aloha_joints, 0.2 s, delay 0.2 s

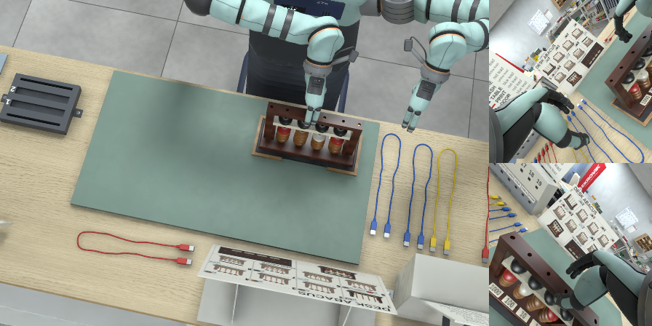R joints 143 38 -88 98 121 -100 123, 496 58 1054, 1 -1 -100, 100 -2 1, 39, tips 13 13 104, 17 65 105, 4 65 105. L joints 112 101 -58 119 129 -98 70, 475 284 1088, 0 0 -100, -99 17 0, 49, tips 13 -9 105, 18 -70 105, 3 -70 106. Torso joints 132. Base. Camera 1327 0 2583, -40 -5 -92, -18 98 3
[1.963, 1.760, -1.021, 2.081, 2.258, -1.704, 1.219, 0.61, 0.013, -0.009, 0.105, 0.018, -0.070, 0.105, 0.003, -0.070, 0.106, 2.494, 0.664, -1.531, 1.715, 2.111, -1.741, 2.144, 0.49, 0.013, 0.013, 0.104, 0.017, 0.065, 0.105, 0.004, 0.065, 0.105, 0.132, 0.000, 0.000, 0.000]

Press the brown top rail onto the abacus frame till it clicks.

[1.962, 1.761, -1.021, 2.081, 2.258, -1.703, 1.216, 0.61, 0.013, -0.009, 0.105, 0.018, -0.070, 0.105, 0.003, -0.070, 0.106, 2.476, 0.956, -1.515, 1.897, 2.132, -1.755, 2.036, 0.78, 0.013, 0.002, 0.105, 0.017, 0.077, 0.105, 0.004, 0.077, 0.105, 0.132, 0.000, 0.000, 0.000]
